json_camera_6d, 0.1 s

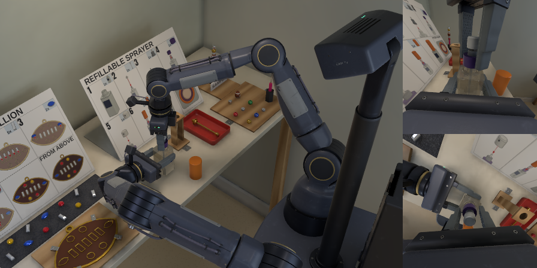R -120 22 1587, 0 74 67, 11 -67 73, 43. L -116 60 1628, 64 -41 65, 76 44 -48, 49. Base. Camera 1214, 0 -74 -67
{"right": {"position": [-0.120, 0.022, 1.587], "rotation": [-0.994, -0.074, 0.084, 0.112, -0.669, 0.734], "gripper": 0.043}, "left": {"position": [-0.116, 0.060, 1.628], "rotation": [0.091, -0.803, -0.589, 0.763, 0.437, -0.477], "gripper": 0.049}, "base": [0.000, 0.000, 0.000]}

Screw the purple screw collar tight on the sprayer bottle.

{"right": {"position": [-0.120, 0.022, 1.586], "rotation": [-0.994, -0.074, 0.084, 0.112, -0.675, 0.729], "gripper": 0.003}, "left": {"position": [-0.116, 0.060, 1.629], "rotation": [0.091, -0.803, -0.589, 0.763, 0.437, -0.477], "gripper": 0.040}, "base": [0.000, 0.000, 0.000]}
